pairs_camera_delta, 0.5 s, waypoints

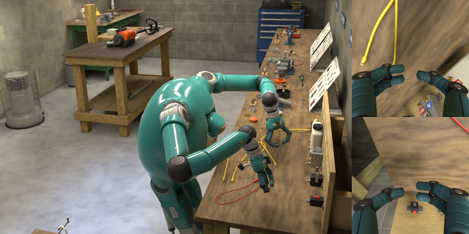R 358 278 1516, 39 91 14, 33 -28 90, 21, tips 0 -20 129, 12 18 130, -12 18 130. L 503 137 1901, 28 94 21, 95 -31 11, 21, tips 0 20 129, 12 -19 130, -12 -18 130. Base. Camera 954, -3 -92 -38

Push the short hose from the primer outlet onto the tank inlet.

R: position x=+0 y=+0 z=+0 rotation rx=+0.1 ry=+0.0 rz=+0.0 grip=+1 thumb thumb_x=+0 thumb_y=+0 thumb_z=+0 index index_x=+0 index_y=+0 index_z=+0 middle middle_x=+0 middle_y=+0 middle_z=+0 | L: position x=-27 y=+61 z=-29 rotation rx=+11.9 ry=+7.3 rz=+17.4 grip=-1 thumb thumb_x=+0 thumb_y=+0 thumb_z=+0 index index_x=+0 index_y=+0 index_z=+0 middle middle_x=+0 middle_y=+0 middle_z=+0
